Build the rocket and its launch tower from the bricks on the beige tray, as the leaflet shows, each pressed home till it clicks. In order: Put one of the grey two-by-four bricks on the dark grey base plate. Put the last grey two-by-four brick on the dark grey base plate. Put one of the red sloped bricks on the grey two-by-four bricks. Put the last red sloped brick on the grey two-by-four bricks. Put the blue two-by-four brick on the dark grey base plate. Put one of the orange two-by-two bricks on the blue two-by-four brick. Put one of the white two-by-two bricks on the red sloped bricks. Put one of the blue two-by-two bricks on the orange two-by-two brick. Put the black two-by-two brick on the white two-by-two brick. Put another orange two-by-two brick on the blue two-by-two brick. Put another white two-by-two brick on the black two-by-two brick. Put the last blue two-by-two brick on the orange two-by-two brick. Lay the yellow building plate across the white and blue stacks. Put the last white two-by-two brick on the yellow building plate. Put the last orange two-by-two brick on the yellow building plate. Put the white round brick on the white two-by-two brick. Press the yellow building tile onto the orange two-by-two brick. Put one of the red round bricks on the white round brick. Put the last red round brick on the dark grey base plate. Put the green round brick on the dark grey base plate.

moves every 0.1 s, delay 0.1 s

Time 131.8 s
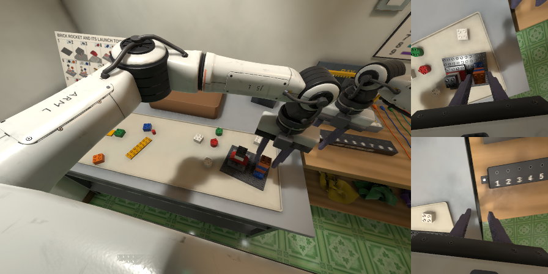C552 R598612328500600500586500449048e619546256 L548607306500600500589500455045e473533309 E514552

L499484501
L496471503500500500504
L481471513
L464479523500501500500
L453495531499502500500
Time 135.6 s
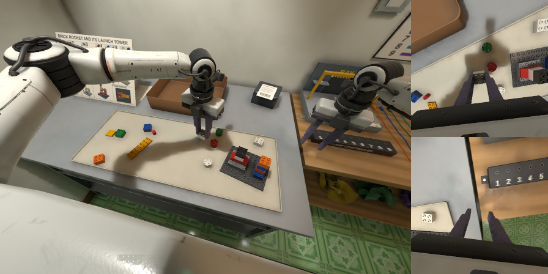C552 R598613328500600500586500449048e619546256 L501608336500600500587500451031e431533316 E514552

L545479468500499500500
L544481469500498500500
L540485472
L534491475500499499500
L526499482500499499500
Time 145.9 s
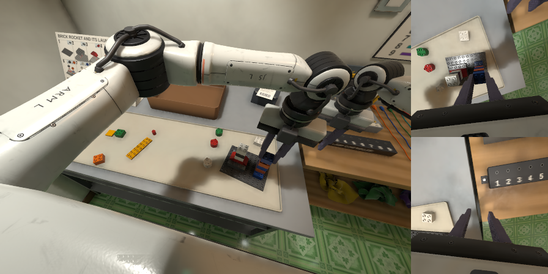C552 R598613328500600500586500449048e619546256 L548601306500600500589500454031e473530309 E514552

hold
L500501500
hold
L501502500
L500505500
L500512500
L499514500
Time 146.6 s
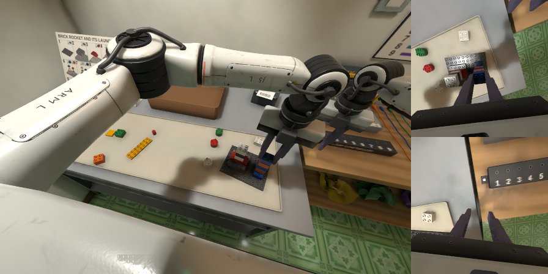C552 R598612328500600500586500449048e619546256 L548603306500600500589500454031e473531309 E514552

L499512500
hold
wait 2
L500506500
L500501500500500500514
L500500500
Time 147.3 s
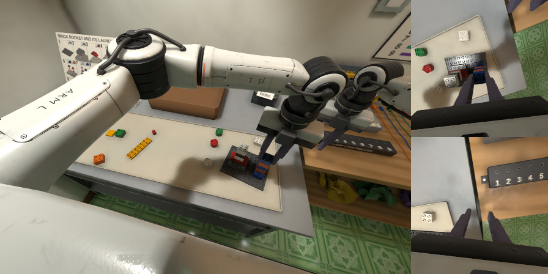C552 R598613328500600500586500449048e619546256 L548602306500600500589500454031e473531309 E514552

hold
hold
L500497500
L499485500
L495472501500500500504
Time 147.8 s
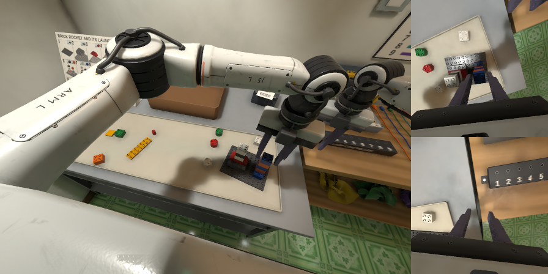C552 R598612328500600500586500449048e619546256 L548600306500600500589500454045e472529309 E514552

L480469504
L462476508500501500500
L449490512
L443504513499501500500
L441512513499502501500
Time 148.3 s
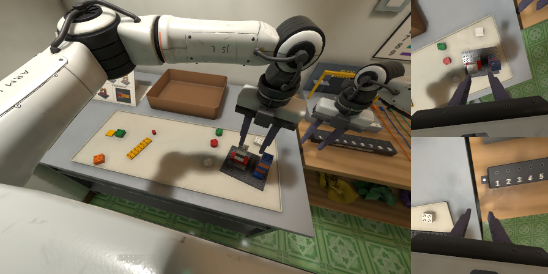C552 R598612328500600500586500449048e619546256 L527591311501600500588499453049e451525315 E514552

L440514513
L440514513499501501500
L440514514499501501500
L440514513500501501500e444506489
L441514513500502501500e445504484
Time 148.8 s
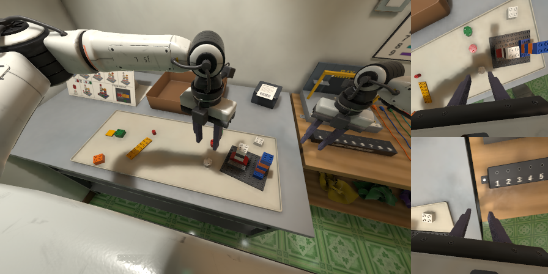C552 R598612328500600500586500449048e619546256 L494598318501600500587499451049e418529313 E514552

L441514513
L441514513500501501500
L441513513500501501500
L441513513500501501500
L441514513500501501500
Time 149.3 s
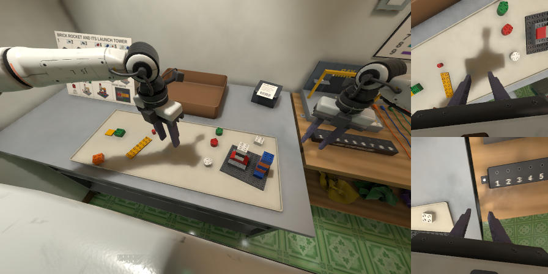C552 R598611328500600500586500449048e619545256 L462604325501600500586499449049e390533298 E514552

L442514513500502501500e468502469
L445515512
L451516511500501501500
L464519508
L477518506
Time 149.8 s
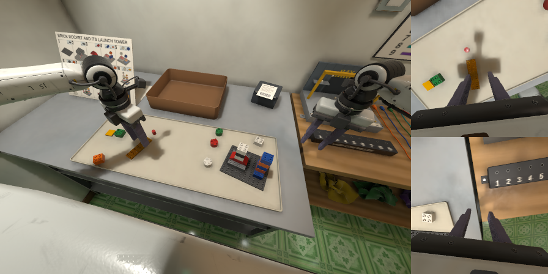C552 R598612328500600500586500449048e619546256 L434614330501600499585499447049e377536283 E514552

L489512503
hold
L500500500
hold
L500501500
L500507500
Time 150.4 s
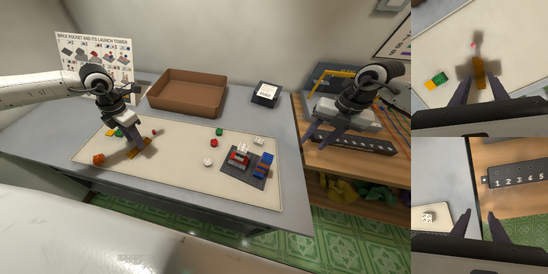C552 R598612328500600500586500449048e619546256 L431617331500600500585500447049e376537282 E514552

L500514500
L501516500
L501514500
L500508500
hold
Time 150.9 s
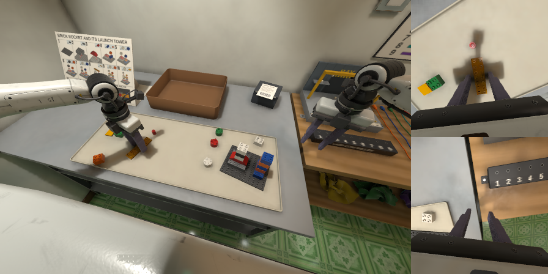C552 R598612328500600500586500449048e619546256 L432624331500600500585500447049e377538283 E514552

hold
hold
L500500500500501500460
L500500500500501500460
L500500500500500500460
hold
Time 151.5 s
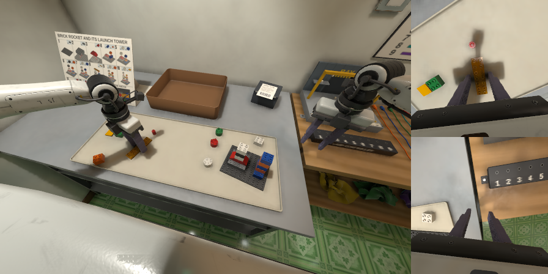C552 R598612328500600500586500449048e619546256 L431624331500600500584500446038e376539283 E514552

L500500500500500500462
hold
L508497498500496500500
L522492496500490500500
L536487493500485500500
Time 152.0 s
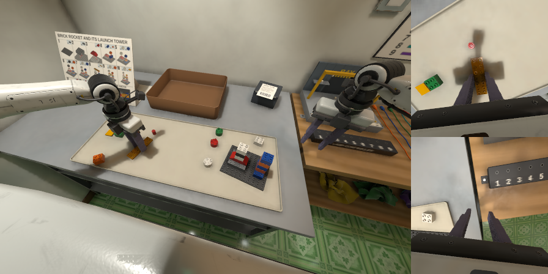C552 R598612328500600500586500449048e619546256 L436622330500600500588500452031e378539285 E514552

L547484491500480500500
L553482489500477500500e528494530
L557481488500475500500e533492532
L558480489500474500500e538493532
L558480489499474499500e541494529
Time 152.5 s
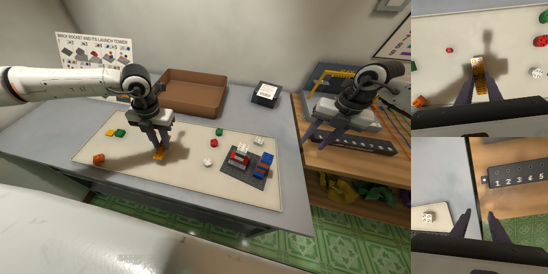C552 R598612328500600500586500449048e619546256 L465613325499600500600501494031e394536301 E514552

L558479488499474499500e546493527
L558480488500474499500e550492524
L559480489501474499500e552490520
L558480488500474499500
L558479488500474499500
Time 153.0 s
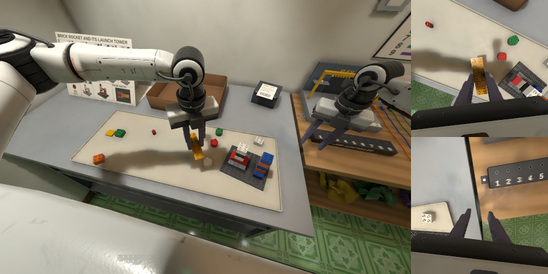C552 R598612328500600500586500449048e619546256 L497601318499600500591501542031e422531314 E514552

L558480488500474499500
L558480489500474499500
L558480489500474500500
L555484489501476500500
L550492490501478499500
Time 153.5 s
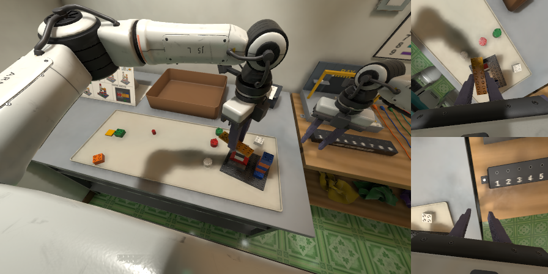C552 R598612328500600500586500449048e619546256 L528591312499600499561502579031e454525314 E514552

L536504493501483498500
L519515497501490499500
L506517500500496499500
L501509500500499499500
hold
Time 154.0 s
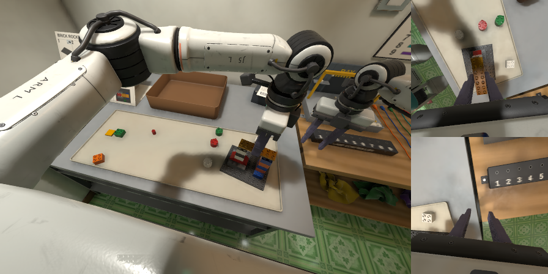C552 R598612328500600500586500449048e619546256 L539595310500600500546500589031e464527312 E514552

hold
hold
L500505501
L500509501
L500507500
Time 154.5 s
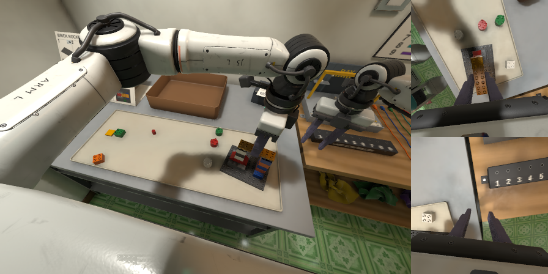C552 R598612328500600500586500449048e619546256 L539597311500600500546500589031e464528312 E514552

L500503500
hold
L499502500
hold
L499502499
L500502499
hold
L501502499
L501503500
L500507500
L499512499
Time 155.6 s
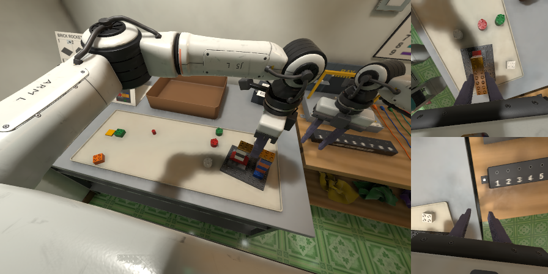C552 R598612328500600500586500449048e619546256 L539598311500600500546500589031e464528312 E514552

L499515499
L499517499
L499516499
hold
hold
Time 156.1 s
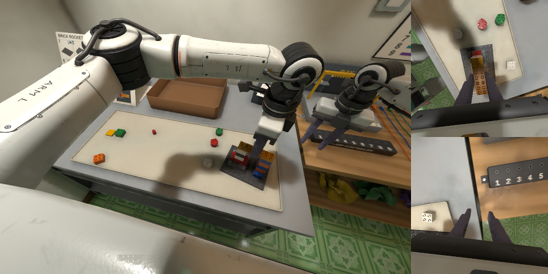C552 R598612328500600500586500449048e619546256 L539599311501600501546499589031e464529313 E514552

L499508499
L500502499499500501513
L500500499
hold
hold
hold
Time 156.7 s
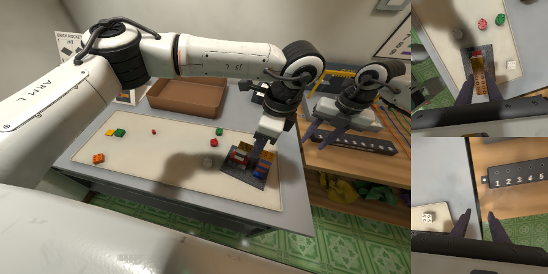C552 R598612328500600500586500449048e619545256 L539598310500600500546500589039e463529312 E514552

hold
R498500500 L499497500
R487500503 L496485500
R473500507 L490474501500501500504
R461500510 L471477502500504500500
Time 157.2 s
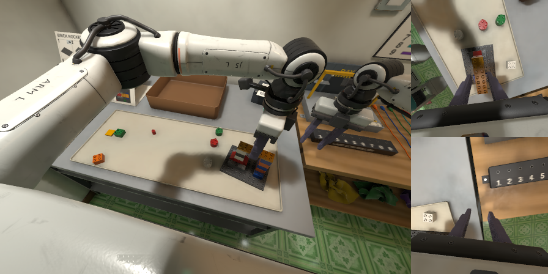C552 R594612329500600500586500449048e617546259 L537594310500600500546500589048e461526313 E514552

R453500512 L452487503500506500500e452491509
R448500514 L441499504500508500500e442497508
R446500514 L437507504500509501500e439503504
R449501513 L436512503499509501500e438508499
R455504511 L437513503499509501500e437507493
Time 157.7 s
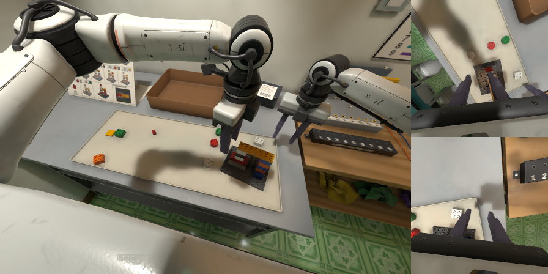C552 R568612336500600500586500449048e603547272 L510591312501600501558499582048e431525315 E514552

R467510508 L437513503499508501500e437508487
R479515505 L436512503499508501500
R490511503 L436512503500509501500
L436512503500509501500
L437512503499509501500
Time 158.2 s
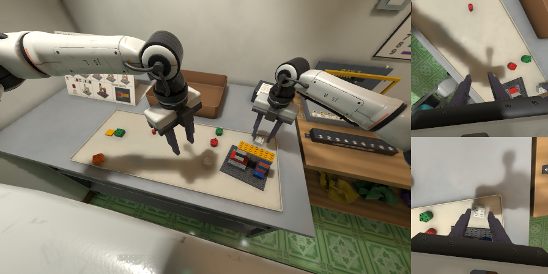C552 R555616339500600500586500449048e595549276 L475597313501600501570499571048e396530303 E514552

L437512503499509501500
L437513503500509501500e454507454
L437512503500508501500e460505451
L437512503500508502500e466505450
L437512503500509502500e473505451
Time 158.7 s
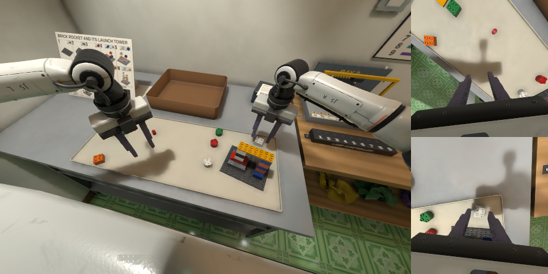C552 R555617339500600500586500449048e596549276 L441604315501600500581499559048e372535276 E514552

L437511504500509501500
L438512504500508501500
L441513503500508501500
L447514503500508501500
L460517502500506501500
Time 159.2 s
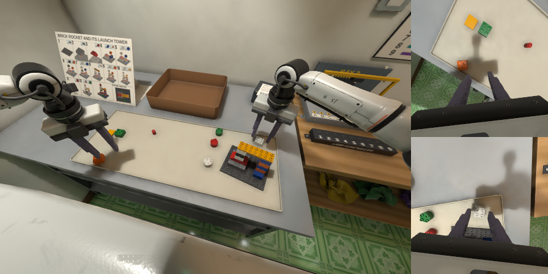C552 R555617339500600500586500449048e596549276 L407611316501600500589500545048e364536253 E514552

L474519501500503501500
L488512501
hold
L500500500
hold
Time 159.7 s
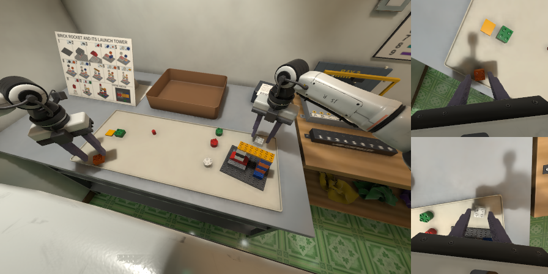C552 R555617339500600500586500449048e596549276 L398617316500600500591500542048e363536251 E514552

R500501500
R500507500 L500500500500501500500
R500512500
R499513499
R499511499
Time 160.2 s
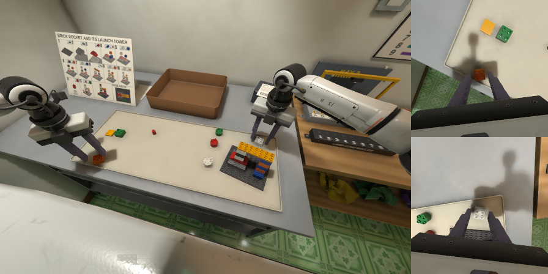C552 R555621339500600500586500449048e595551276 L397617316500600500591500541048e363536251 E514552

R500507500
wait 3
R500500500500500500460
R500500500500500500460
R500500500500500500460
hold
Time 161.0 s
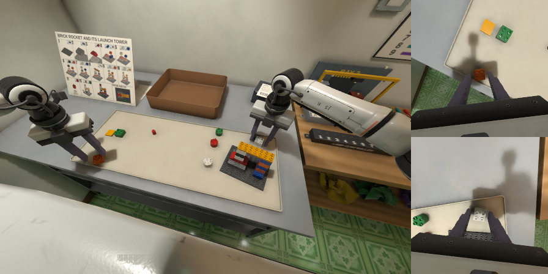C552 R554623339500600500586500449047e595552276 L397617316500600500591500541048e363536251 E514552

R500500500500500500464
hold
R500491499
R499475499
R494461495
